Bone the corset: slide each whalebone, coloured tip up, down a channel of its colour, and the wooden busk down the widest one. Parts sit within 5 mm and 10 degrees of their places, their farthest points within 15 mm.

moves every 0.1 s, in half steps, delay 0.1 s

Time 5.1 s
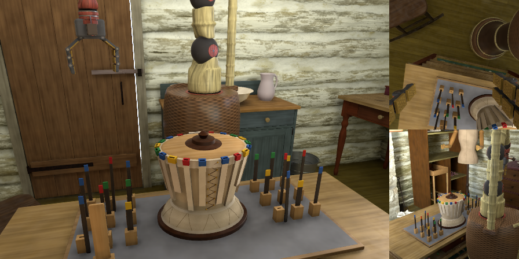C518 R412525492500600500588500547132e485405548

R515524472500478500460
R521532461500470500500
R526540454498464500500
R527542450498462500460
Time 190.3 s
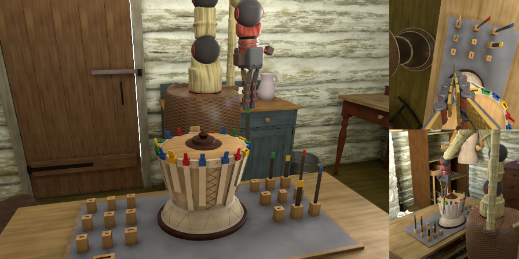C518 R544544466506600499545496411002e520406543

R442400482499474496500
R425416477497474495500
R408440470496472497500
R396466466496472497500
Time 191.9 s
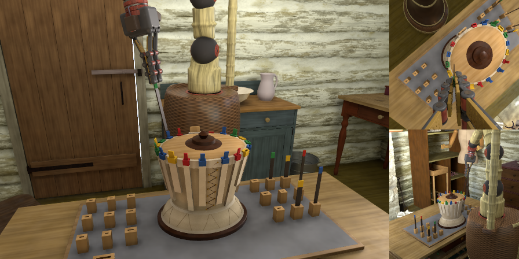C518 R471523440520598496589480459002e496409530

R504504503
hold
hold
hold
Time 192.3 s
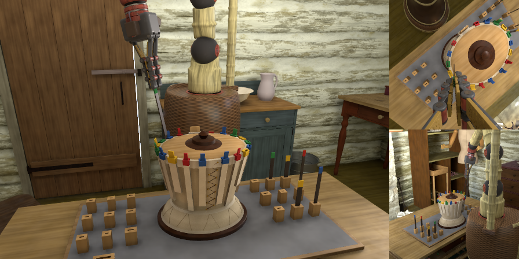C518 R472525440519598496590481460002e495410529

hold
R503496505
hold
R503496507
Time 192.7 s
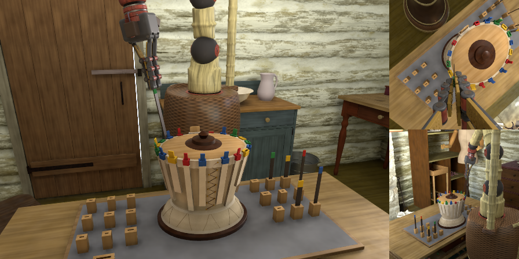C518 R472525440519598496589481460002e495410529

hold
hold
hold
R499498504
R497500506
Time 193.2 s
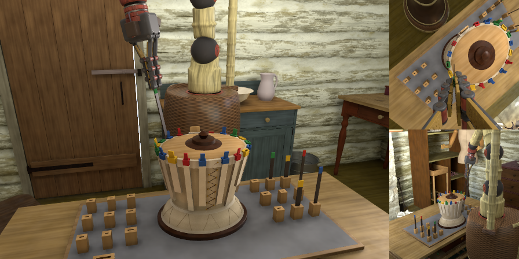C518 R472525440519598496589481460002e495410529

R495502507
R495504507
R493504507
R493504507
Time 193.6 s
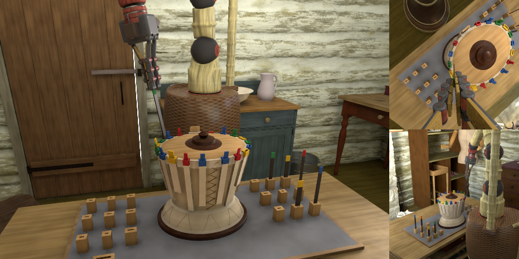C518 R471526441519598496589481460002e495410529

R493502507
R494502509
R494502509
R494504509
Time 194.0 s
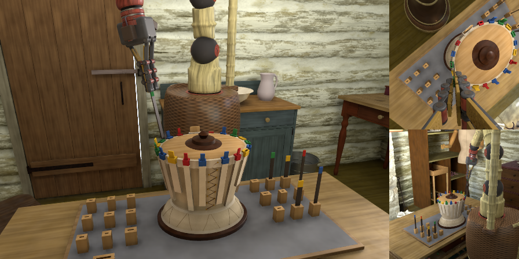C518 R469528442519598496589481460002e494411529

R493504507500498500500
R495506505
R497506504
R501508504
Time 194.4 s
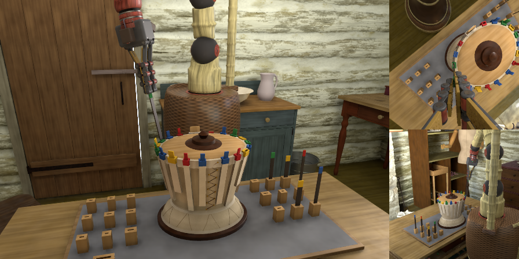C518 R468529442520598496590480461002e493411528

R501508504
R503506505
R503506505
R504508503
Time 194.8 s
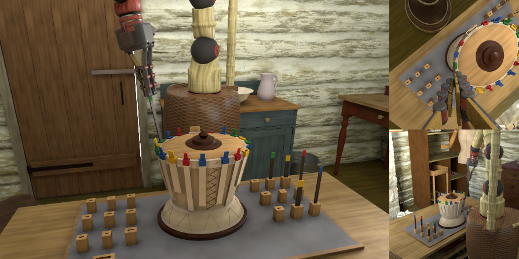C518 R468532443519598496590480461002e493412528

R504508503
hold
hold
hold
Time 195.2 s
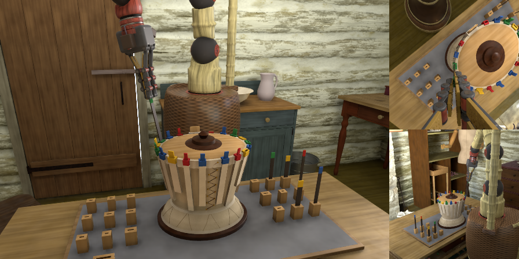C518 R468533442519598496590481461002e493412527

R504510503
R506524503
R510544502
R514560500
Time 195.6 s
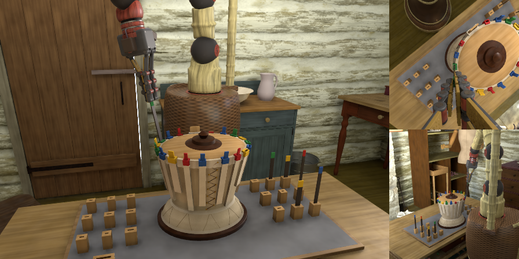C518 R468536442519598496590481461002e493413526

R516570501
R516574501
R516574501
R516572501
